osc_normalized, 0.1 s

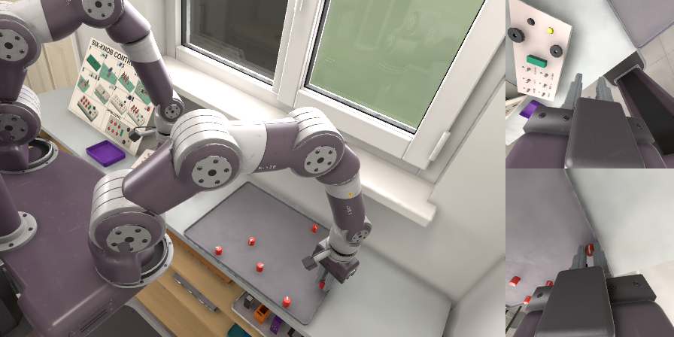R 413 -452 775, 0 0 -100, -23 -97 0, 16. L 351 50 860, 0 0 -100, -80 -60 0, 29. Base. Camera -137 -519 1507, 66 41 -63, 60 -79 13

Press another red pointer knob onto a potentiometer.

[-0.004, 0.063, 0.124, -0.003, -0.003, 0.097, 1.00, -0.022, -0.142, -0.016, 0.002, 0.000, 0.182, 0.17, 0.000, 0.000, 0.000]
